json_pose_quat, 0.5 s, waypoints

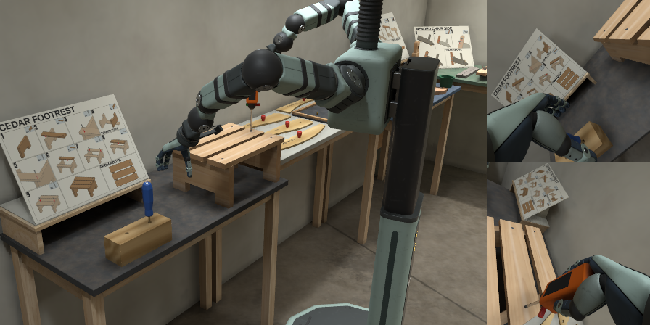R 482 -183 336, 4 4 -100, 96 26 5, 36, tips 6 14 103, 19 61 105, 4 64 105, -11 67 102. L 492 343 218, 1 0 -100, -99 17 -1, 80, tips 12 7 104, 18 -85 105, 4 -86 105, -11 -86 102. Base. Camera -245 1576 832, 36 -85 -38, -92 -40 2
{"right": {"position": [0.482, -0.183, 0.336], "rotation": [0.001, 0.606, 0.795, 0.029], "gripper": 0.036, "thumb": [0.006, 0.014, 0.103], "index": [0.019, 0.061, 0.105], "middle": [0.004, 0.064, 0.105], "ring": [-0.011, 0.067, 0.102]}, "left": {"position": [0.492, 0.343, 0.218], "rotation": [0.003, -0.645, 0.764, -0.003], "gripper": 0.080, "thumb": [0.012, 0.007, 0.104], "index": [0.018, -0.085, 0.105], "middle": [0.004, -0.086, 0.105], "ring": [-0.011, -0.086, 0.102]}, "base": [0.000, 0.000, 0.000]}

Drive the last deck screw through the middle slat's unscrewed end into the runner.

{"right": {"position": [0.481, -0.186, 0.322], "rotation": [-0.004, 0.610, 0.792, 0.025], "gripper": 0.021, "thumb": [0.015, 0.052, 0.089], "index": [0.017, 0.042, 0.099], "middle": [0.004, 0.051, 0.101], "ring": [-0.010, 0.062, 0.101]}, "left": {"position": [0.493, 0.342, 0.218], "rotation": [0.003, -0.645, 0.764, -0.002], "gripper": 0.081, "index": [0.018, -0.086, 0.106], "middle": [0.004, -0.085, 0.105]}}
